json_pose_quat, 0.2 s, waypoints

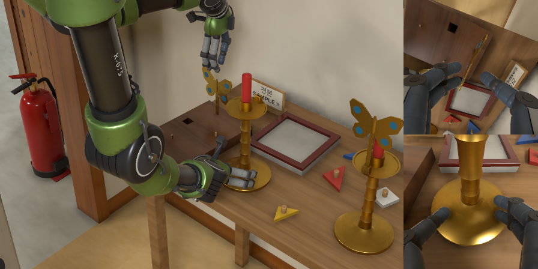R 536 -84 791, 84 2 -55, 9 -99 9, 61, tips 0 -38 145, 12 40 147, -12 41 147. L 676 119 954, -7 -2 -100, 96 28 -7, 26, tips 0 22 146, 12 -21 147, -12 -21 147. Base. Camera -368 -902 1823, 55 58 -60, 71 -70 -2
{"right": {"position": [0.536, -0.084, 0.791], "rotation": [0.020, 0.878, 0.060, 0.474], "gripper": 0.061, "thumb": [0.000, -0.038, 0.145], "index": [0.012, 0.040, 0.147], "middle": [-0.012, 0.041, 0.147]}, "left": {"position": [0.676, 0.119, 0.954], "rotation": [0.021, -0.598, -0.801, 0.028], "gripper": 0.026, "thumb": [0.000, 0.022, 0.146], "index": [0.012, -0.021, 0.147], "middle": [-0.012, -0.021, 0.147]}, "base": [0.000, 0.000, 0.000]}

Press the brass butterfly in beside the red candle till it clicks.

{"right": {"position": [0.535, -0.085, 0.784], "rotation": [0.022, 0.881, 0.061, 0.469], "gripper": 0.063, "thumb": [0.000, -0.041, 0.146], "middle": [-0.012, 0.039, 0.147]}, "left": {"position": [0.677, 0.119, 0.952], "rotation": [0.021, -0.598, -0.801, 0.027]}}
